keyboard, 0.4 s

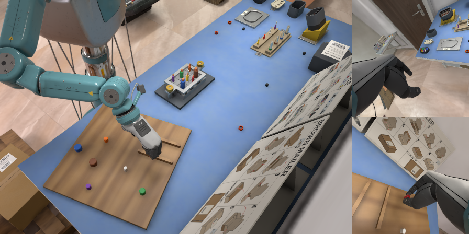R -74 761 479, -1 100 -1, 71 0 -71, 0, tips 15 36 124, 16 58 126, 6 44 67. L 103 610 1516, 0 100 0, -95 0 -31, 26, tips 15 -18 124, 15 -75 125, 7 -43 74. Base. Camera 858, 0 78 63, 100 0 0

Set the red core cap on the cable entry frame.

R> d43 r9 w109 e4
